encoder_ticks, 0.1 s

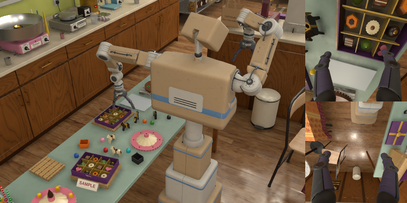R joints 138 7 -113 81 -84 49 67, 385 -139 426, 0 0 -100, 0 100 0, 126, tips 0 -74 146, 0 74 147. L joints 58 107 -111 104 -36 5 9, 95 571 49, 3 -13 -99, -25 96 -13, 126, tips 0 74 146, 0 -74 147. Torso joints 628. Base. Camera -1415 -617 1298, 71 45 -54, 52 -85 -3
3616,2126,766,2970,1087,2603,2808,126,0,-74,146,0,74,147,2711,3260,780,3227,1638,2107,2149,126,0,74,146,0,-74,147,628,0,0,2048

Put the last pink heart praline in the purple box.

3616,2127,766,2972,1087,2603,2809,126,0,-74,146,0,74,147,2709,3291,816,3254,1603,2111,2146,126,0,74,146,0,-74,147,628,0,0,2048
